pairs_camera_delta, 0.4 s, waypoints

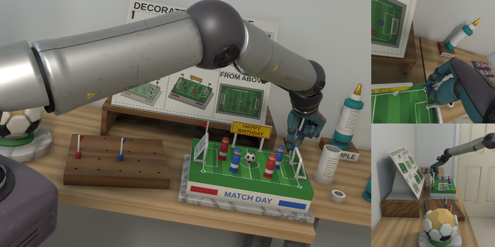R 271 50 1061, -18 88 44, 59 -26 77, 6, tips 15 35 124, 23 54 126, 6 58 125, -10 41 59, -22 40 54. Camera 540, 15 -90 -40

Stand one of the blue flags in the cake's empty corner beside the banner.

position x=-2 y=+11 z=+6 grip=-6 thumb thumb_x=+1 thumb_y=+6 thumb_z=-1 index index_x=-1 index_y=-4 index_z=-2 middle middle_x=+0 middle_y=-2 middle_z=-1 ring ring_x=+0 ring_y=+0 ring_z=+0 little little_x=+0 little_y=+0 little_z=+0
